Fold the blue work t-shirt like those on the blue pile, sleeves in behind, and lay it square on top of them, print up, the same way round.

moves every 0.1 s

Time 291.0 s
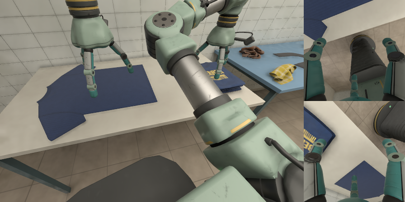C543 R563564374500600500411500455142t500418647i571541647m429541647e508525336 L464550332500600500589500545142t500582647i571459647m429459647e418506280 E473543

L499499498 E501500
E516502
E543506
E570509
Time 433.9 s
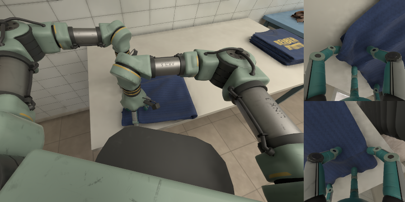C555 R483616317500600500416500446070t500457647i537521647m463521647e554557318 L469616364501600500600499505070t500543647i537479646m463479646e409546330 E511554

R483496493 L483495493
R486491494 L485490494
R489485495 L489485495
R494478497 L493479496
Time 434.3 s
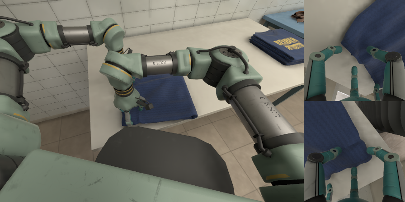C555 R478614315500600500416500446070t500457647i537521647m463521647e548555317 L465614362501600500600499505070t500543647i537479646m463479646e404544327 E511554

R498474498 L498474497
R504470499 L504469500
R509467501 L509466502
R514466503 L514465503
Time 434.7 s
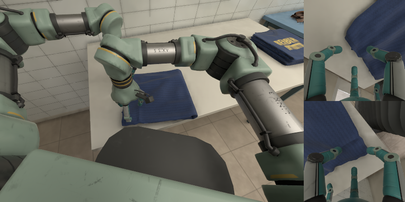C555 R479603315500600500416500446070t500457647i537521647m463521647e549549318 L465603362501600500600499505070t500543647i537479646m463479646e404539327 E511554

R515468504 L515468503
R511478502 L512478502
R506489500
hold
